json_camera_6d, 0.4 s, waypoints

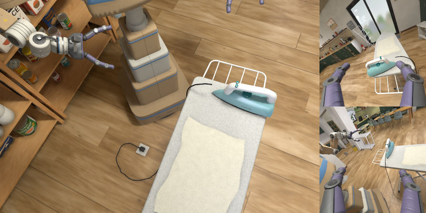R -189 -221 954, 93 -5 37, 6 100 -1, 126, tips 0 -74 146, 0 74 147. L 336 -401 1010, -5 99 -12, -80 3 60, 113, tips 0 65 146, 0 -64 147. Camera 2013, -10 -39 -91
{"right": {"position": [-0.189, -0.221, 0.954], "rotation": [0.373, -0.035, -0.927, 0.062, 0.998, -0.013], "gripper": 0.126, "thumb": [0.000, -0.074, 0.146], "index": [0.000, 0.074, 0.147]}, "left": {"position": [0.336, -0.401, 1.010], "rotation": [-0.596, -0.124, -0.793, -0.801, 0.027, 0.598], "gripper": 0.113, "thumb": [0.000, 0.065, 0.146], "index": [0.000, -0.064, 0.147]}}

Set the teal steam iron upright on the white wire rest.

{"right": {"position": [-0.189, -0.221, 0.954], "rotation": [0.372, -0.036, -0.927, 0.062, 0.998, -0.014], "gripper": 0.126, "thumb": [0.000, -0.074, 0.146], "index": [0.000, 0.074, 0.147]}, "left": {"position": [0.339, -0.329, 1.016], "rotation": [-0.841, 0.003, -0.541, -0.538, -0.111, 0.835], "gripper": 0.089, "thumb": [0.000, 0.056, 0.146], "index": [0.000, -0.049, 0.147]}}
